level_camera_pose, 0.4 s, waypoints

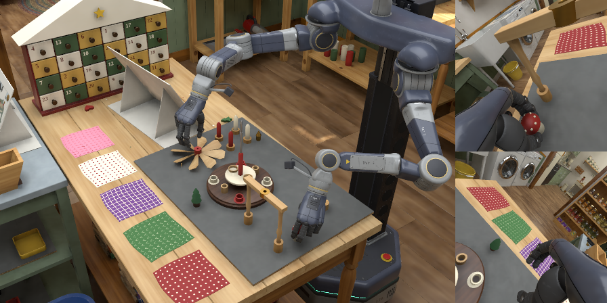R -114 983 1394, 1 100 -1, -62 0 -79, 47, tips 15 16 125, 24 78 125, 7 78 125, -10 40 66, -22 39 60. L 211 1125 1108, -17 98 5, 27 0 96, 22, tips 15 -27 124, 24 -63 125, 6 -64 125, -10 -40 66, -21 -39 60. Base. Camera 1166, 0 60 80, 100 0 0
R472746598501600499438500421047t500500500i500500500m500500500r500500500l500500500 L553781527483598505527500596022t500500500i500500500m500500500r500500500l500500500 B500500500

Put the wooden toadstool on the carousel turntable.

Ri500501500r500501500 L547773535483598505529500596017m500505500
